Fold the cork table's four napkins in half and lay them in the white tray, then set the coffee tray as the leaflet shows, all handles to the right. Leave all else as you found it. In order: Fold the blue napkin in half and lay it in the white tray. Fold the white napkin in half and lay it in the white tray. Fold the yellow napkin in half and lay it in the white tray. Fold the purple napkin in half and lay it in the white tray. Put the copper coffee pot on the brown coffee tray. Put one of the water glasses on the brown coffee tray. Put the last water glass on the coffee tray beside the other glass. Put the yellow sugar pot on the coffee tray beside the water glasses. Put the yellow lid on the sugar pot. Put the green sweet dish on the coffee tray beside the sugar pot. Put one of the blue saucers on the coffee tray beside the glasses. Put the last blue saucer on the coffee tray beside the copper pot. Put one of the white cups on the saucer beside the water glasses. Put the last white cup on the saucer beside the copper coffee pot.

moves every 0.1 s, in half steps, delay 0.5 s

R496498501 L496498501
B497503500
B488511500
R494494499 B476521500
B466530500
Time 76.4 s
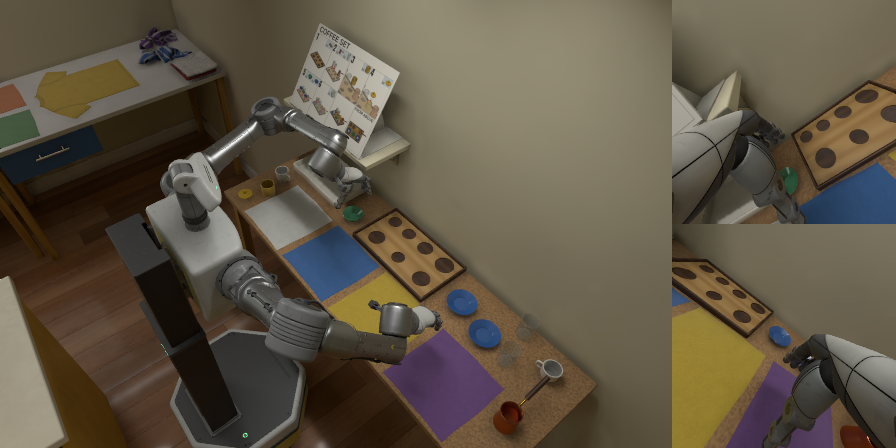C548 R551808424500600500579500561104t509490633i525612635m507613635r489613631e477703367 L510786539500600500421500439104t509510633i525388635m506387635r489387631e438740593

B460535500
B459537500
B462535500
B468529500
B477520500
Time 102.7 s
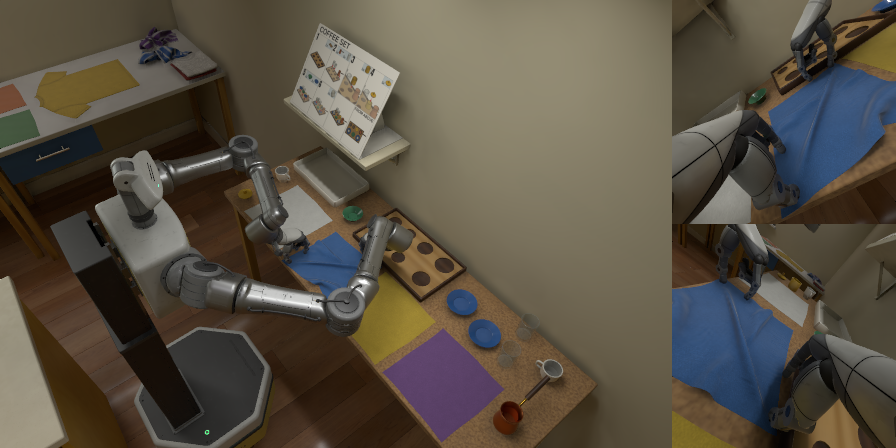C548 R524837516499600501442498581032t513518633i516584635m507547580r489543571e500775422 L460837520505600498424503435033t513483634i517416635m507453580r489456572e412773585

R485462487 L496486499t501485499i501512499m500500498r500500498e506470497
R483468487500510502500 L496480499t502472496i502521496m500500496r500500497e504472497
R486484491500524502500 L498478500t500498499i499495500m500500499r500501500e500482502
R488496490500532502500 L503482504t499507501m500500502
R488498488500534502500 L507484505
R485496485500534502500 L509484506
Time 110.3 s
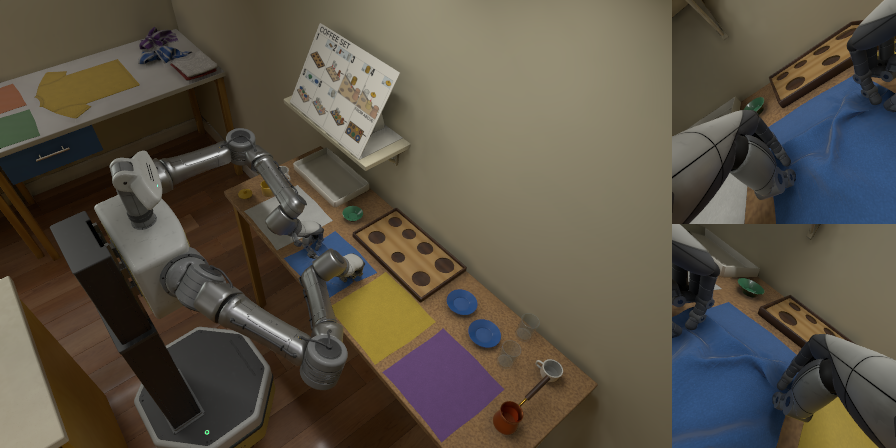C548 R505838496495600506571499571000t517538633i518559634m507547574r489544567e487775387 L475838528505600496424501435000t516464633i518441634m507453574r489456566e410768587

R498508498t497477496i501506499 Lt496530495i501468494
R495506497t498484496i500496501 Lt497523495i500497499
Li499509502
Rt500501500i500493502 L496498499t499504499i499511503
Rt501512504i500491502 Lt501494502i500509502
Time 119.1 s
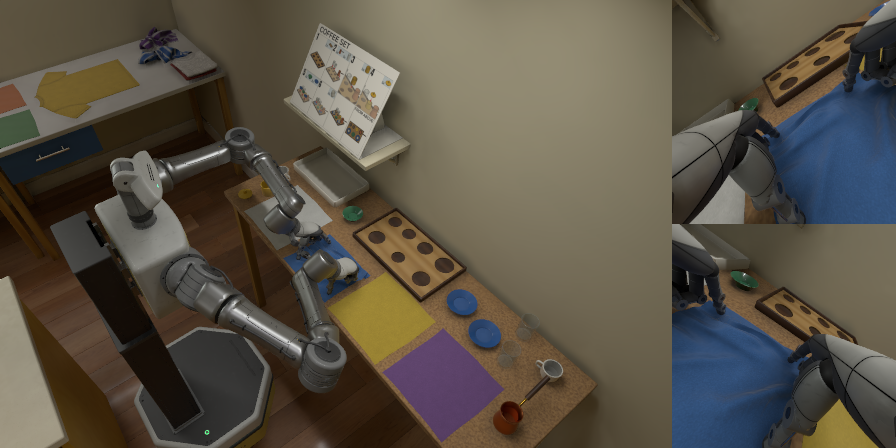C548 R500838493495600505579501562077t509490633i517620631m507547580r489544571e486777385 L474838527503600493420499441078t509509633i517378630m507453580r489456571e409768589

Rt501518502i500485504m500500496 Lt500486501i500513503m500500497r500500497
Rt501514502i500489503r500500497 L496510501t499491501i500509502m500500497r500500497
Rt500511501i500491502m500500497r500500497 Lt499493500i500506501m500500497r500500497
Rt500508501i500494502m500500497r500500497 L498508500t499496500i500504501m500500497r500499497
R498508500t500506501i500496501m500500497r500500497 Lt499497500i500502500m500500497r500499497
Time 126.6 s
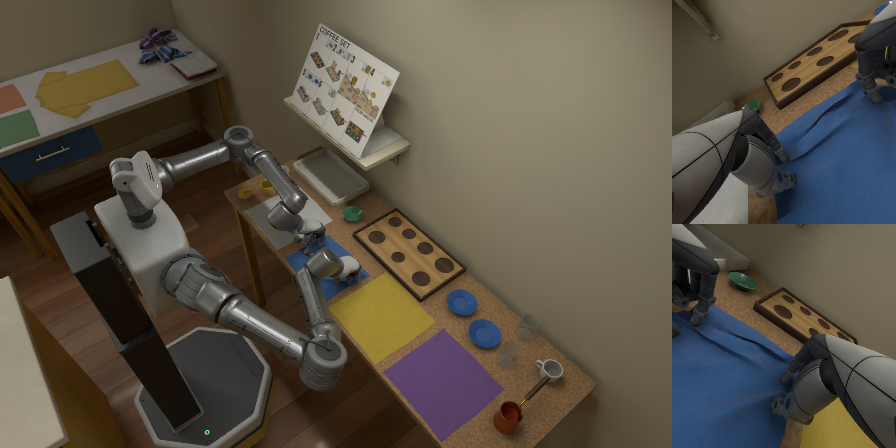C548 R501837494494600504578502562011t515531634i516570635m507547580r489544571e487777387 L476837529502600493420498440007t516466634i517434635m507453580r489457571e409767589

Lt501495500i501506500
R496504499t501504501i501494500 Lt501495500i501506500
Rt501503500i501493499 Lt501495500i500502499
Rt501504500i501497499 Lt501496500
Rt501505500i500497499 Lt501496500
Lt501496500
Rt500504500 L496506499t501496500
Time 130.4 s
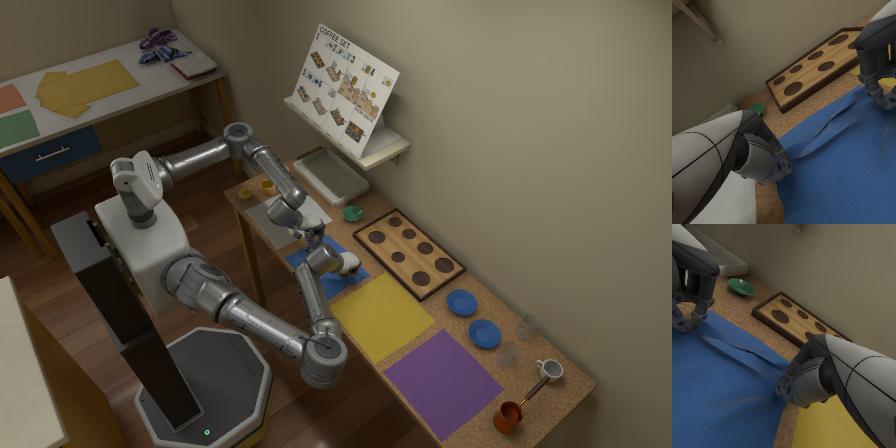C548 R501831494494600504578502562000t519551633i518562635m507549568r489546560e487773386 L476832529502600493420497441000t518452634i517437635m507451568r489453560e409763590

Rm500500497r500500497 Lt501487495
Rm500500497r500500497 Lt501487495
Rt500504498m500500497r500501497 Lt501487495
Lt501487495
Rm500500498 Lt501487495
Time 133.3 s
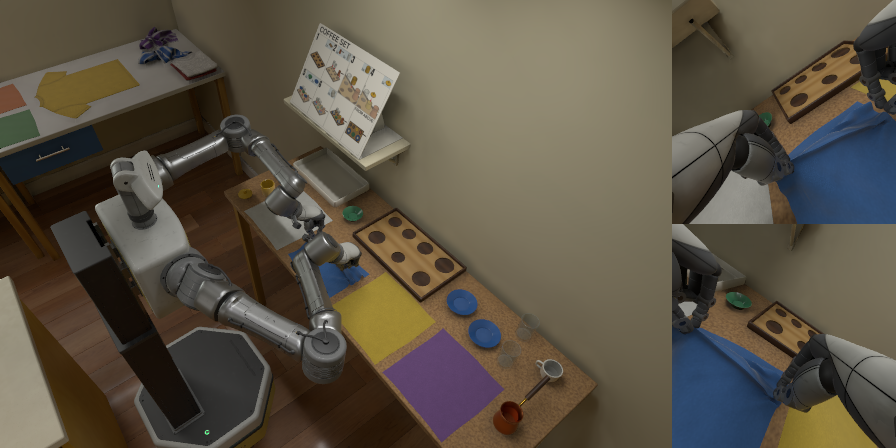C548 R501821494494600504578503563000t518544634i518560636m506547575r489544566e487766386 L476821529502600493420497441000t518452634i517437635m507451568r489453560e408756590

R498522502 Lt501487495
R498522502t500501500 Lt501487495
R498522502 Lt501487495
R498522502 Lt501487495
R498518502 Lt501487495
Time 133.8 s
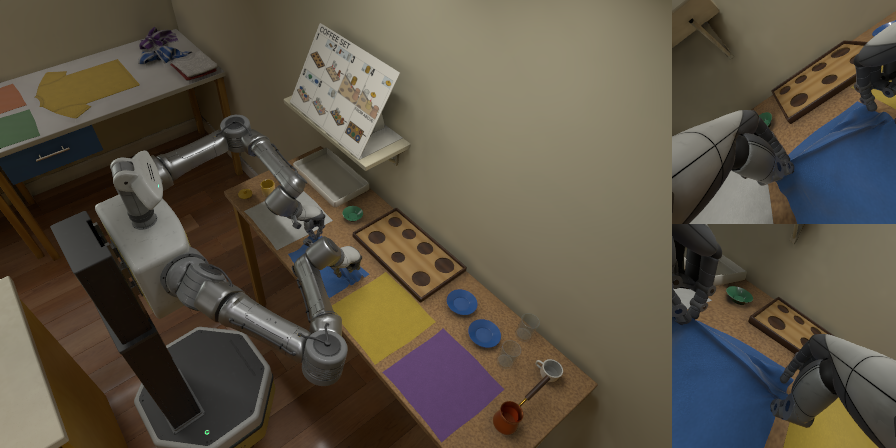C548 R502826494494600504578502563015t515529634i516573636m507547580r489543571e487770386 L476821529502600493420497441000t518452634i517437635m507451568r489453560e408756590

R498516502 Lt501487495
R498514500 Lt501487495
R498510500 Lt501487495
R498504500 Lt501487495
Lt501487495
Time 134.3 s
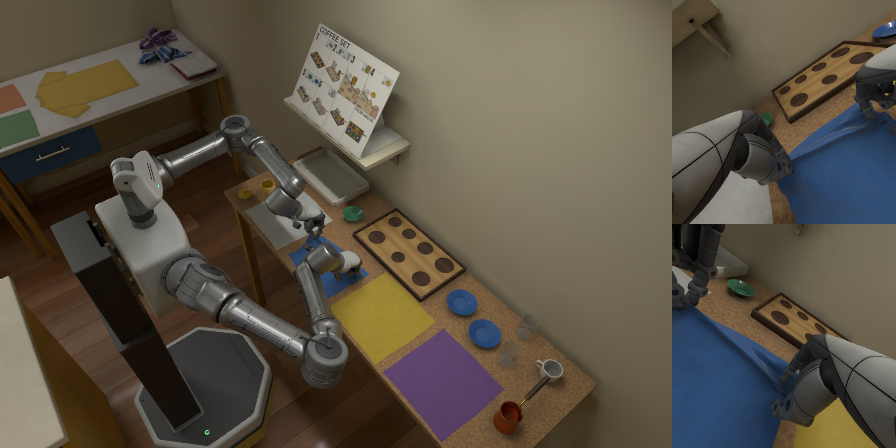C548 R502833495494600504578502563015t515529634i516573636m507547580r489543571e487775387 L476821529502600493420497441000t518452634i517437635m507451568r489453560e408756590

Ri500499500 Lt501487495
Lt501487495
Lt501487495
R498498500 Lt501487495
R498500500 Lt501487495
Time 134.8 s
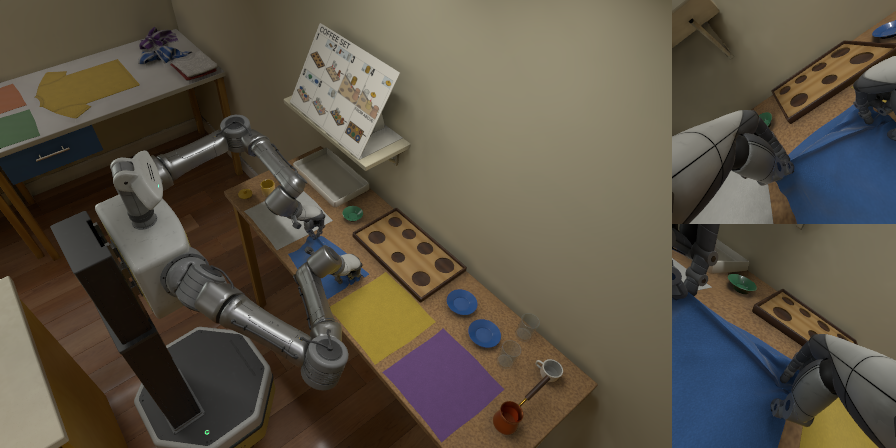C548 R502837495494600505578502562015t515529634i516573636m507547580r489543571e487778387 L476821529502600493420497441000t518452634i517437635m507451568r489453560e408756590

R498502500 Lt501487495
R496502501 Lt501487495
Lt501487495
R498500500 Lt501487495
R498502500 Lt501487495
Lt501487495
R496504501 Lt501487495
Lt501487495
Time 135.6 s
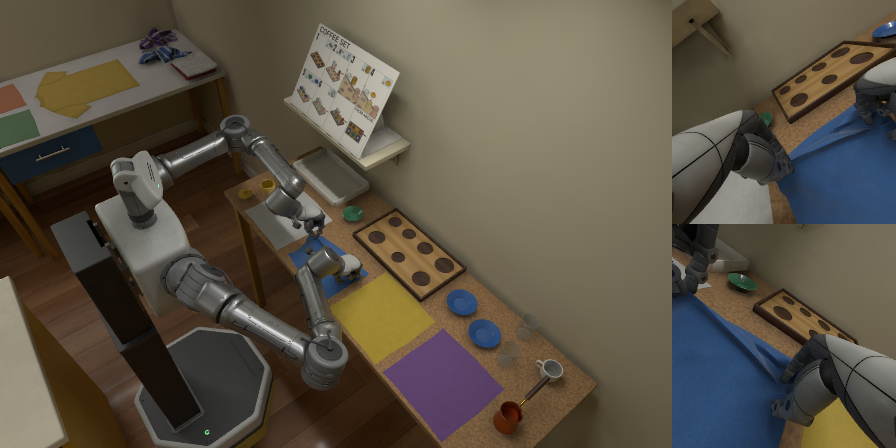C548 R502837495494600505578502562014t515529634i517572636m507547580r489543571e487778388 L476821529502600493420497441000t518452634i517437635m507451568r489453560e408756590

Ri499500500 Lt501487495
Lt501487495
Lt501487495
Lt501487495
Ri500501500 Lt501487495
Lt501487495
Rt500499501i500500499 Lt501487495
Rt500502500i500496500 Lt501487495
Rt501504500 Lt501487495
Rt501505500 Lt501487495
Ri501494500 Lt501487495
Rt501503500i501494500 Lt501487495
Rt501504500i501493499 Lt501487495
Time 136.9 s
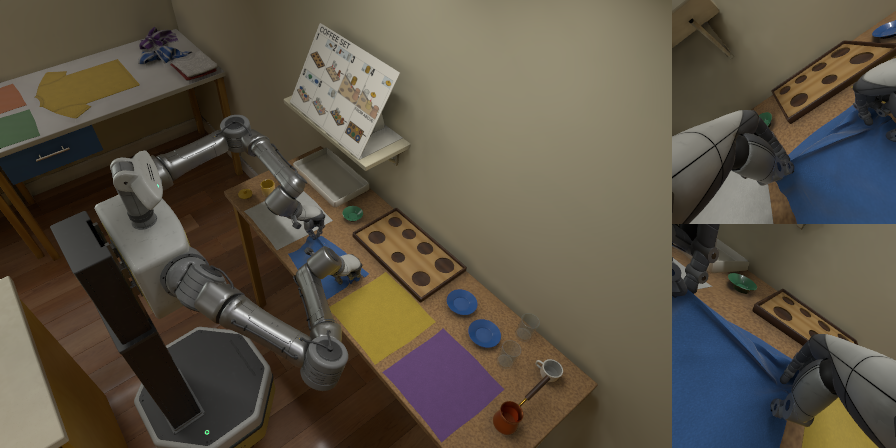C548 R502838495495600505578501562014t515529634i516572635m507547580r489543571e487779388 L476821529502600493420497441000t518452634i517437635m507451568r489453560e408756590

Ri501491499 Lt501487495
Rt501503500i501491499 Lt501487495
R495506497t500503500i501490499 Lt501487495
Rt500503500i501489498 Lt501487495
Rt501503500i502488498 Lt501487495
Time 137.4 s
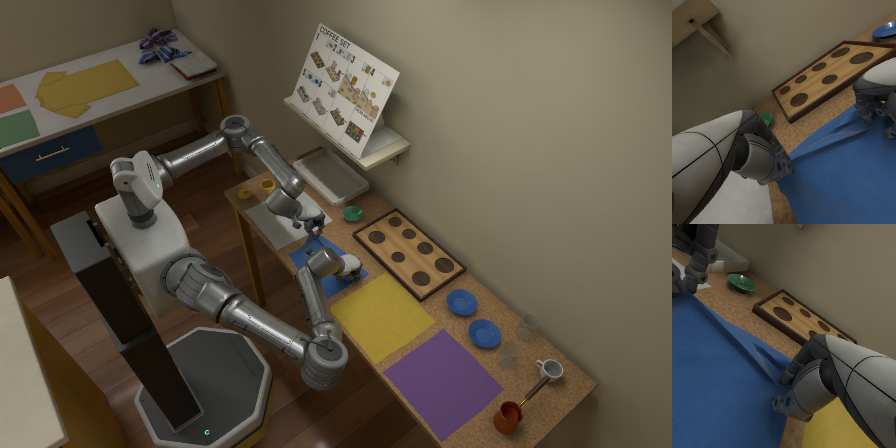C548 R503837496495600505578501562008t516534634i516570636m507547580r489543571e487779388 L476821529502600493420497441000t518452634i517437635m507451568r489453560e408756590

Rt501503500i502489498 Lt501487495
Rt500503500 Lt501487495
Rt500503500i501490497 Lt501487495
Rt500504500i500495499 Lt501487495
Rt501504500 Lt501487495
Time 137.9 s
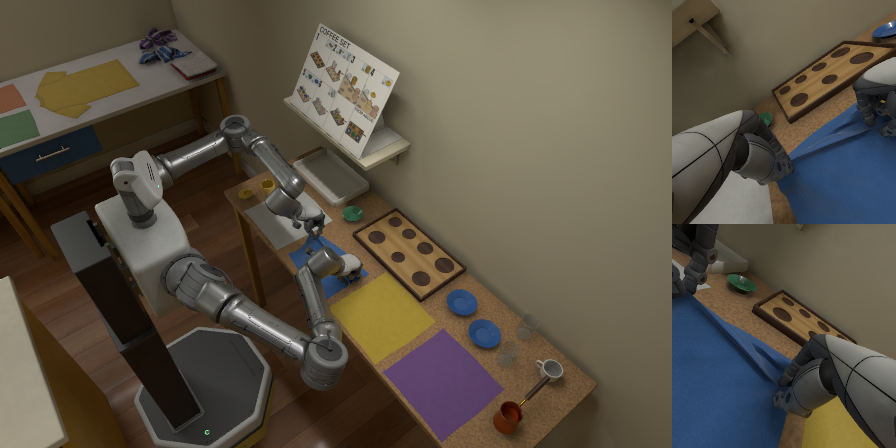C548 R503837496495600505578500563000t517539634i517565637m506547580r489543571e487779388 L476821529502600493420497441000t518452634i517437635m507451568r489453560e408756590

Rt501505500 Lt501487495
R496506499t501507500 Lt501487495
Rt501506499i501493498 Lt501487495
R496508499t501508497i502487496m500500499r500500499 Lt501487495
Rt501513495i503482494m500500496r500500497 Lt501487495
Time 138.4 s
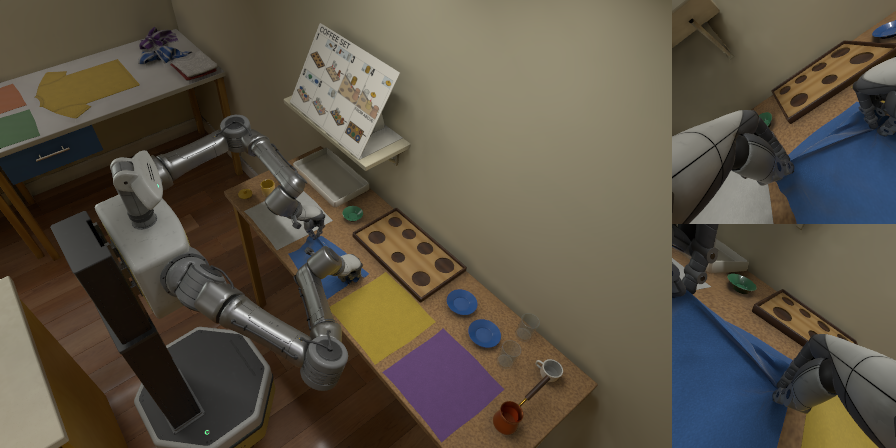C548 R503837495495600505578501563000t517543635i517560637m506547580r489543571e487779388 L476821529502600493420497441000t518452634i517437635m507451568r489453560e408756590

R496506499500502500500t502514495 Lt501487495
R496506499t502514495m500500497r500500497 Lt501487495
Rt502514495m500500497r500500497 Lt501487495
Rt502514495m500500497r500500497 Lt501487495
Rt502514495m500500497r500500497 Lt501487495
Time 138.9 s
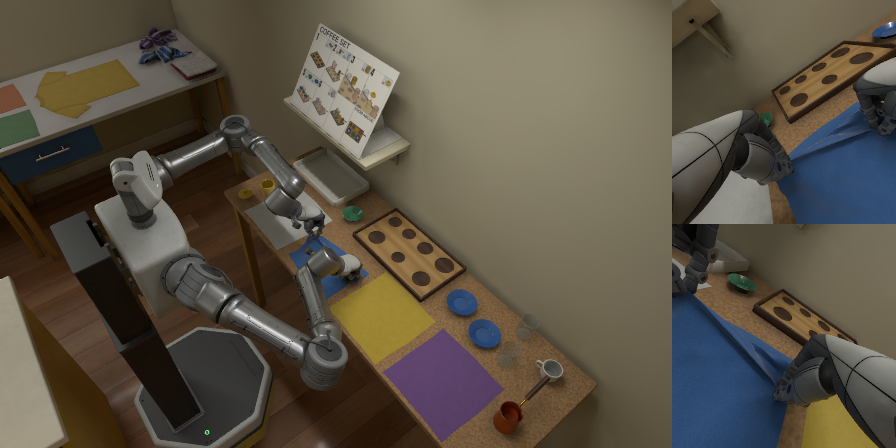C548 R502837495495600505578501563000t517544636i517561637m506547579r489543571e487779388 L476820529502600493420497441000t518452634i517437635m507451568r489453560e408756590

Rt502514495m500500497r500501497 Lt501487495
Rt502514495m500500497r500501497 Lt501487495
Rt502514495m500500497r500501497 Lt501487495
Rt502514495m500501497r500501498 Lt501487495
R498498500500500500500t502514495 Lt501487495
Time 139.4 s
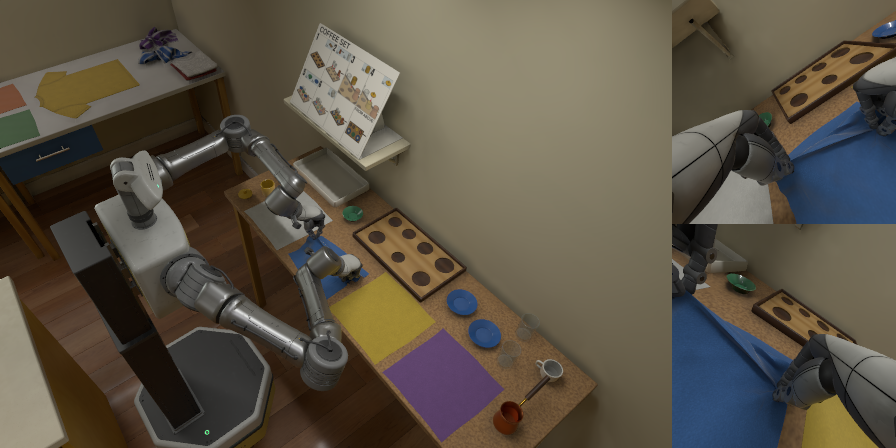C548 R503837495495600505579500562000t517544635i517560637m506547573r489543566e487779388 L476821529502600493420497441000t518452634i517437635m507451568r489453560e408756590

Rt502514495r500502499 Lt501487495
R495498497498500500500t502513496 Lt501487495
R493492495t501513496 Lt501487495
R495482497t501513496 Lt501487495
R498474498t501513496 Lt501487495
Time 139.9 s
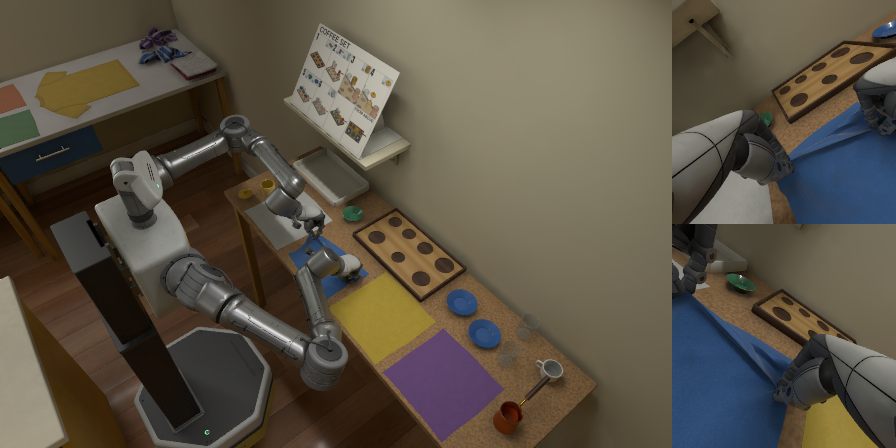C548 R503837496495600505579500562000t517543635i517560637m507548568r489545561e487779388 L476821529502600493420497441000t518452634i517437635m507451568r489453560e408756590

R498470498t501513496 Lt501487495
R498468498t501513496 Lt501487495
R498468498t501512496 Lt501487495
R498468498t501512496 Lt501487495
R498468498t502512496 Lt501487495
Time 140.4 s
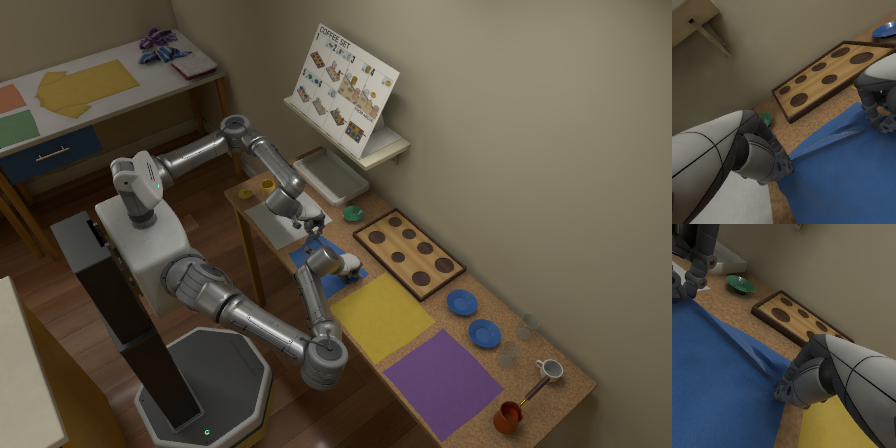C548 R502835495495600505579501562000t518545635i517559637m507548568r489547560e487777387 L476820529502600493420497441000t518452634i517437635m507451568r489453560e408756590

R498472500t502512496 Lt501487495
R498476500t502512496 Lt501487495
R498480498t502513496 Lt501487495
R498484498t502513496 Lt501487495
Rt502512496 Lt501487495
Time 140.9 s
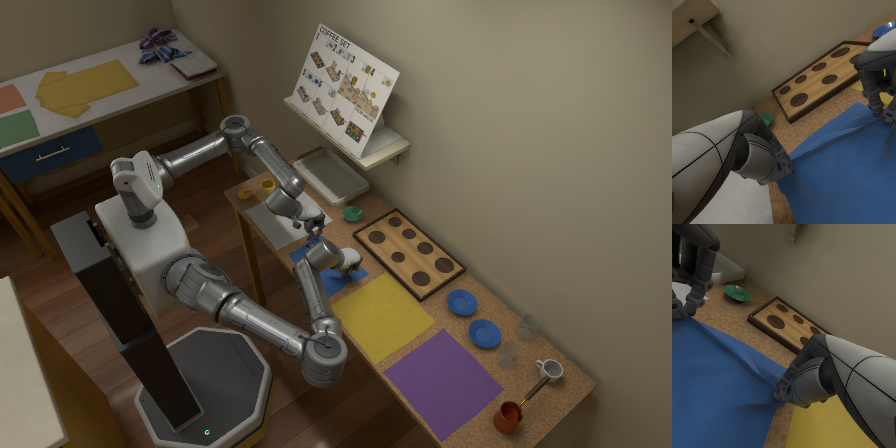C548 R502827494495600505579501562000t518545635i517559637m507548568r489547560e487772386 L476820529502600493420497441000t518452634i517437635m507451568r489453560e408756590

Rt502512495 Lt501487495
Rt502512495 Lt501487495
Rt502512496 Lt501487495
Rt502513496 Lt501487495
Rt502513496 Lt501487495
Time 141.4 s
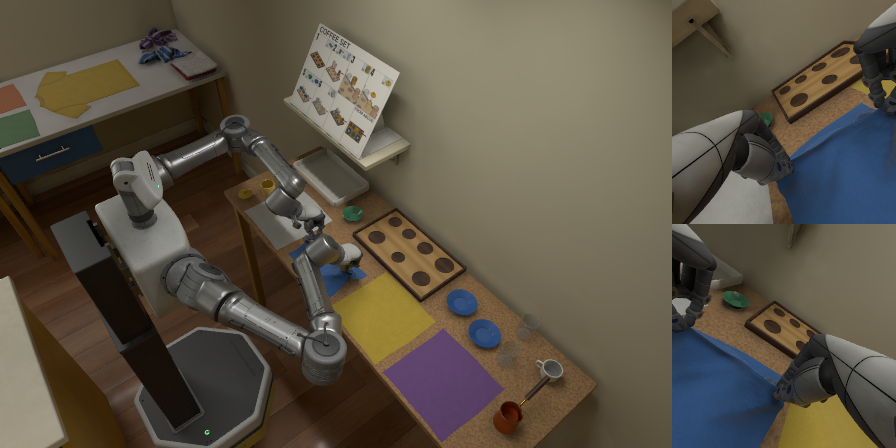C548 R503822494495600505579501562000t518545635i517559637m507548568r489547560e487768386 L476820529502600493420497441000t518452634i517437635m507451568r489453560e408756590

Rt502513496 Lt501487495
Rt502513496 Lt501487495
Rt502513496 Lt501487495
Rt502513496 Lt501487495
R498496500t502513496 L498496500t501487495
R498488500502500498500t502513496 L498490502502500498500t501487495
R500480502505498495500t502513496 L499482504505500493500t501487495
R501474504506498491500t502513496 L501474504508500490500t501487495
R503468504508500488500t502513496 L501468504510500488500t501487495
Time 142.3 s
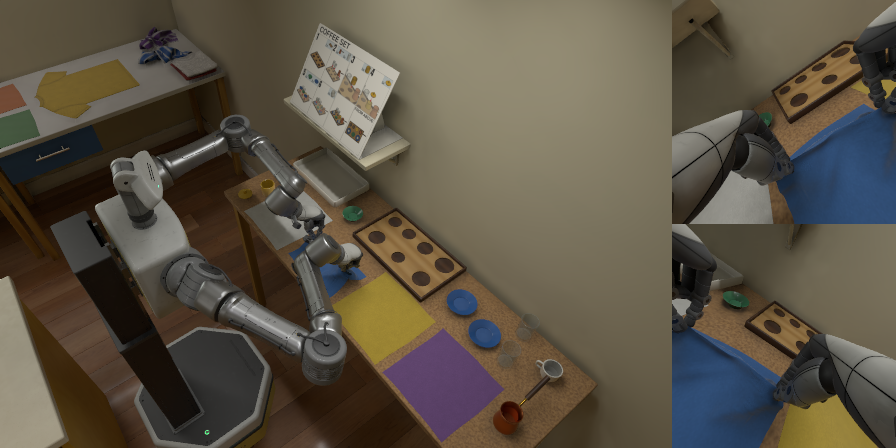C548 R503822494495600505579501562000t517545635i517559636m507548568r489547560e487768386 L476821529502600493420497441000t518452634i517437635m507451568r489453560e408756590

R503462506510500488500t502513495 L503464506509500486500t501487495
R503460507512500488500t502513495 L505462507509500486500t501487495
R503458507511500486500t502512496 L503462507511500486500t501487495
R505460507511500486500t502513496 L503462507513500483500t501487495
R505458507511500486500t502513496e498492492 L503462507511500484500t501487495
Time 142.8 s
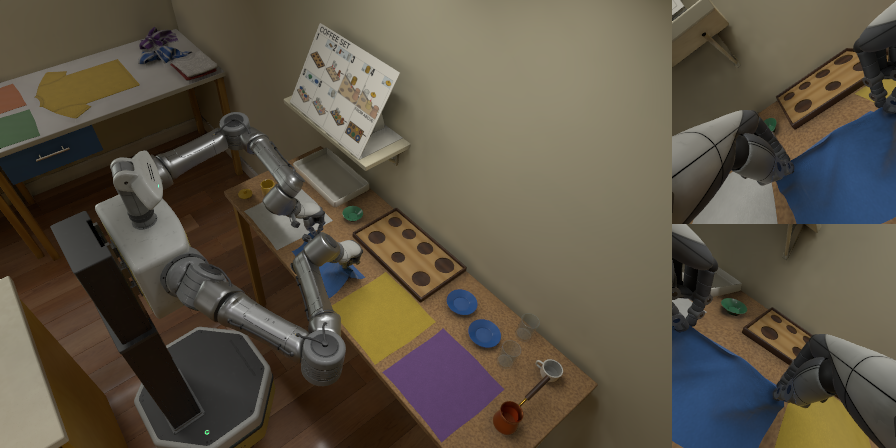C548 R503817495500600508578495563000t518545635i517559637m507548568r489547560e487767385 L477816530507600497420504441000t518452634i517437635m507451568r489453560e408753590

R505460507512500488500t502513496e497488493 L503462507511500486500t501487495
R503464507510500488500t502513496 L503466507510500488500t501487495
R501470506508500490500t502513496 L503470506508500488500t501487495
R501476504507500493500t502512496 L501478504506498491500t501487495
R500484502505500493500t502512496 L498484502505498493500t501487495
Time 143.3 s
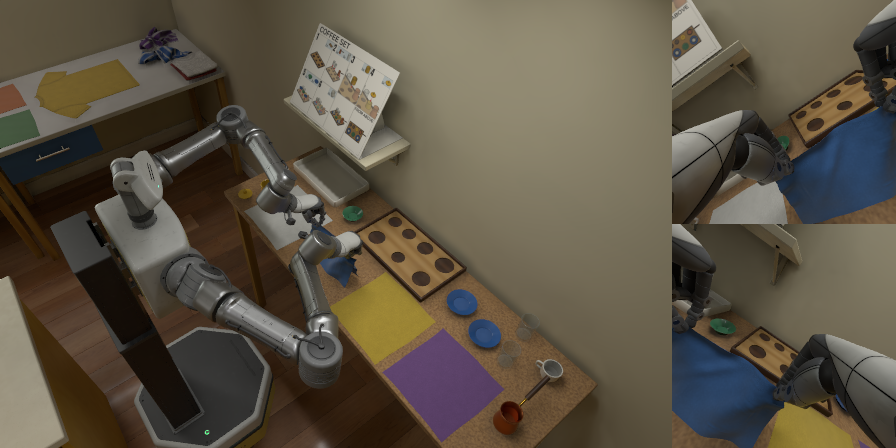C548 R506807497512598518576479561000t518545635i517559636m507548568r489547560e485765383 L479806532521598507421521442000t518452634i517438635m507451568r489453560e408745589

R498490502t502512496 L498490500t501487495
Rt502512496 Lt501487495
Rt502512496 Lt501487495
Rt502512496 Lt501487495
Rt502512496 Lt501487495
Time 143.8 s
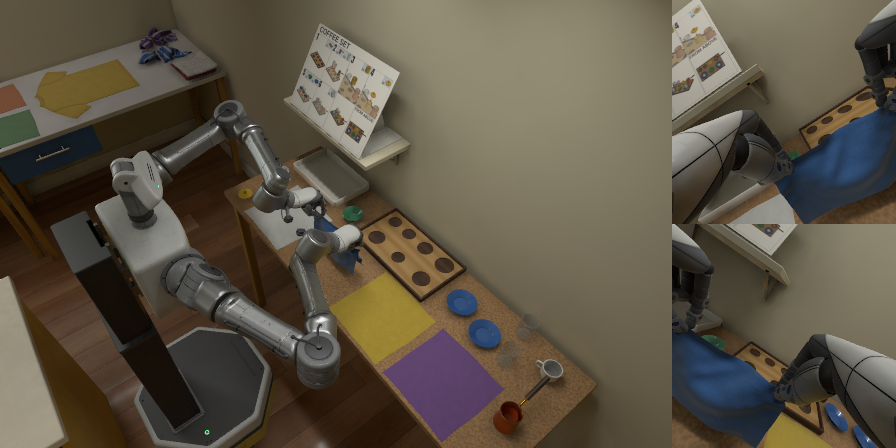C548 R508799499521594526574467559000t518545635i517559637m507548568r489547560e484763381 L481799534531594514425533443000t518452634i517438635m507451568r489453560e407740588

Rt502512496 Lt501487495
Rt502512496 Lt501487495
Rt502512496 Lt501487495
Rt502512496 Lt501487495
Rt502512496 Lt501487495
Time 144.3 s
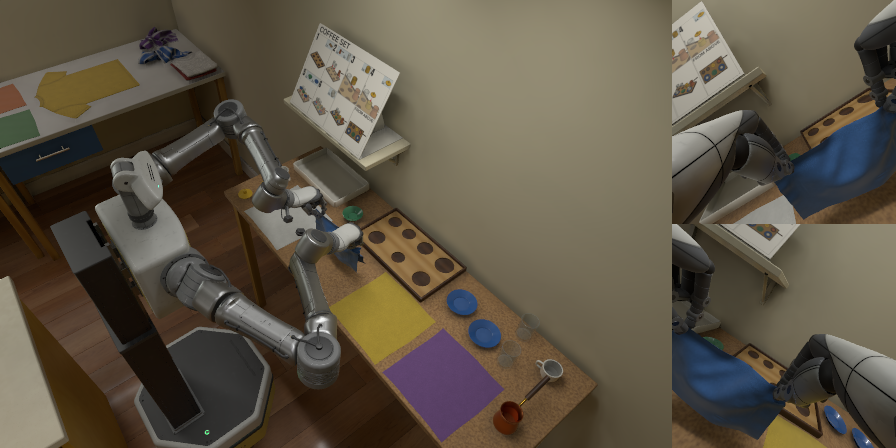C548 R508798499522594526573466559000t518545635i517559637m507548568r489547560e485763382 L481798534532594515425534444000t518452634i517438635m507451568r489453560e407739588

Rt502512496 Lt501487495
Rt502512496 Lt501487495
Rt502512496 Lt501487495
Rt502512496 Lt501487495
Rt502512496 Lt501487495
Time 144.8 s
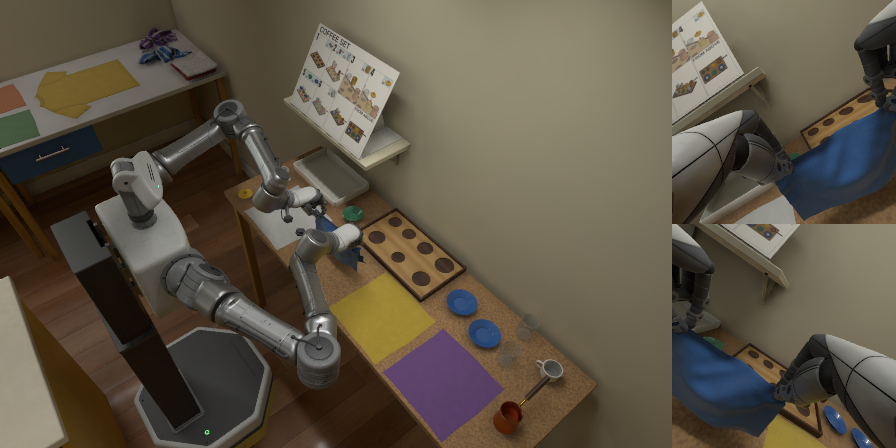C548 R508798499522594526573466559000t518545635i517559637m507548568r489547560e484763381 L481798534532594515425534444000t518452634i517438635m507451568r489453560e407739588

Rt502512496 Lt501487495
Rt502512496 Lt501487495
Rt502512496 Lt501487495
Rt502512496 Lt501487495
Rt502512496 Lt501487495
Rt502512496 Lt501487495
Rt502512496 Lt501487495
Rt502512496 Lt501487495
Rt502512496 Lt501487495
Rt502512496 Lt501487495
Rt502512496 Lt501487495
Rt502512496 Lt501487495
Rt502512496 Lt501487495
Rt502512496 Lt501487495
Rt502512496 Lt501487495
Rt502512496 Lt501487495
Rt502512496 Lt501487495
Rt502512496 Lt501487495
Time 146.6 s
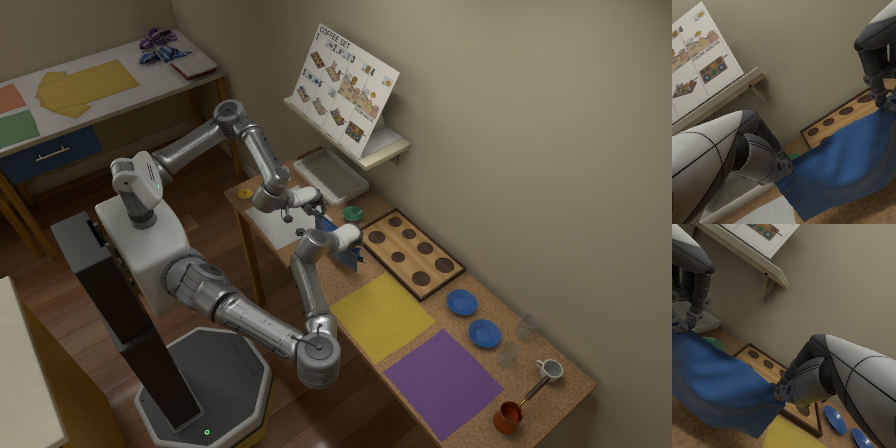C548 R508798499522594526573466559000t518545635i517559637m507548568r489547560e484763381 L481798534532594515425534444000t518452634i517438635m507451568r489453560e407739588

Rt502512496 Lt501487495
Rt502512496 Lt501487495
Rt502512496 Lt501487495
Rt502512496 Lt501487495
Rt502512496 Lt501487495
Rt502512496 Lt501487495
Rt502512496 Lt501487495
Rt502512496 Lt501487495
Rt502512496 Lt501487495
Rt502512496 Lt501487495
Rt502512496 Lt501487495
Rt502512496 Lt501487495
Rt502512496 Lt501487495
Rt502512496 Lt501487495
Rt502512496 Lt501487495
Rt502512496 Lt501487495
Rt502512496 Lt501487495
Rt502512496 Lt501487495
Rt502512496 Lt501487495
Rt502512496 Lt501487495
Rt502512496 Lt501487495
Rt502512496 Lt501487495
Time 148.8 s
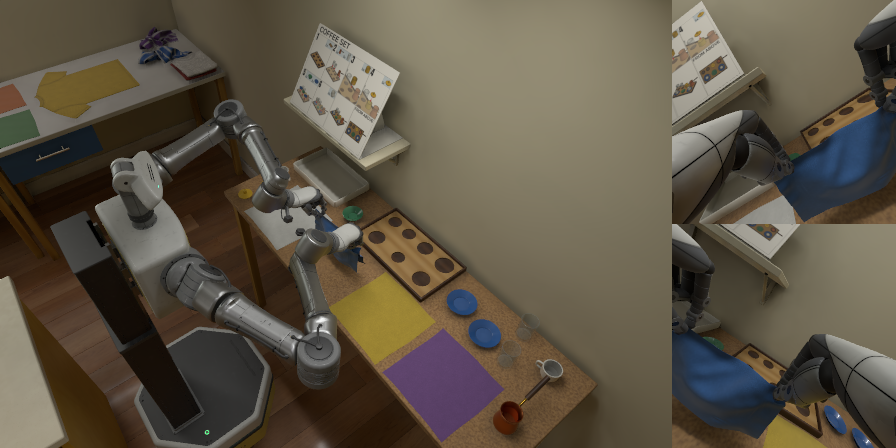C548 R508798499522594526573466559000t518545635i517559637m507548568r489547560e484763381 L481798534532594515425534444000t518452634i517438635m507451568r489453560e407739588

Rt502512496 Lt501487495
Rt502512496 Lt501487495
Rt502512496 Lt501487495
Rt502512496 Lt501487495
Rt502512496 Lt501487495
Rt502512496 Lt501487495
Rt502512496 Lt501487495
Rt502512496 Lt501487495
Rt502512496 Lt501487495
Rt502512496 Lt501487495
Rt502512496 Lt501487495
Rt502512496 Lt501487495
Rt502512496 Lt501487495
Rt502512496 Lt501487495
Rt502512496 Lt501487495
Rt502512496 Lt501487495
Rt502512496 Lt501487495
Rt502512496 Lt501487495
Rt502512496 Lt501487495
Rt502512496 Lt501487495
Rt502512496 Lt501487495
Rt502512496 Lt501487495
Rt502512496 Lt501487495
Rt502512496 Lt501487495
Rt502512496 Lt501487495
Rt502512496 Lt501487495
Rt502512496 Lt501487495
Rt502512496 Lt501487495
Rt502512496 Lt501487495
Rt502512496 Lt501487495
Rt502512496 Lt501487495
Rt502512496 Lt501487495
Rt502512496 Lt501487495
Rt502512496 Lt501487495
Rt502512496 Lt501487495
Rt502512496 Lt501487495
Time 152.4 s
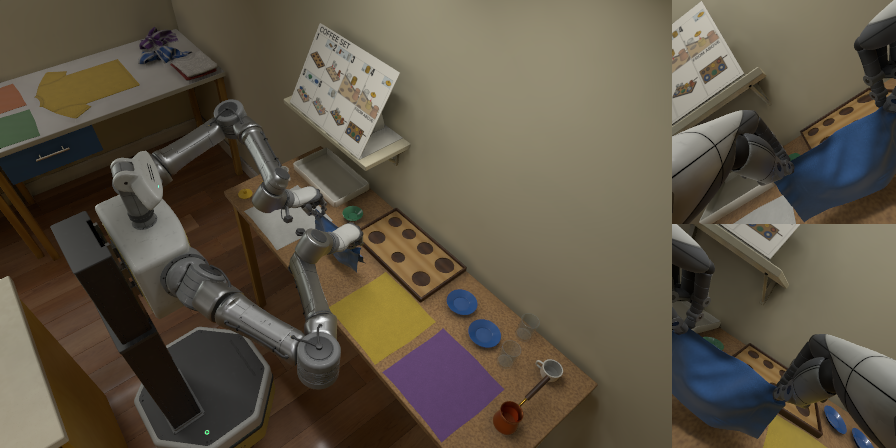C548 R508798499522594526573466559000t518545635i517559637m507548568r489547560e484763381 L481798534532594515425534444000t518452634i517438635m507451568r489453560e407739588

Rt502512496 Lt501487495
Rt502512496 Lt501487495
Rt502512496 Lt501487495
Rt502512496 Lt501487495
Rt502512496 Lt501487495
Rt502512496 Lt501487495
Rt502512496 Lt501487495
Rt502512496 Lt501487495
Rt502512496 Lt501487495
Rt502512496 Lt501487495
Rt502512496 Lt501487495
Rt502512496 Lt501487495
Rt502512496 Lt501487495
Rt502512496 Lt501487495
Rt502512496 Lt501487495
Rt502512496 Lt501487495
Rt502512496 Lt501487495
Rt502512496 Lt501487495
Rt502512496 Lt501487495
Rt502512496 Lt501487495
Rt502512496 Lt501487495
Rt502512496 Lt501487495
Rt502512496 Lt501487495
Rt502512496 Lt501487495
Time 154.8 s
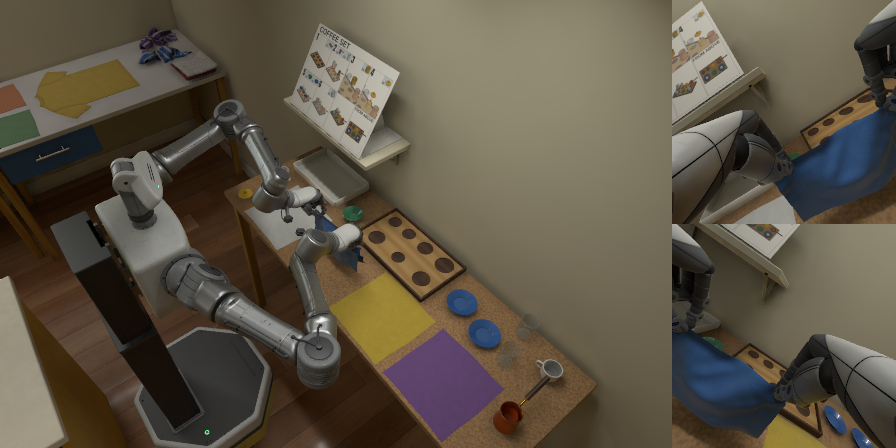C548 R508798499522594526573466559000t518545635i517559637m507548568r489547560e484763381 L481798534532594515425534444000t518452634i517438635m507451568r489453560e407739588

Rt502512496 Lt501487495
Rt502512496 Lt501487495
Rt502512496 Lt501487495
Rt502512496 Lt501487495
Rt502512496 Lt501487495
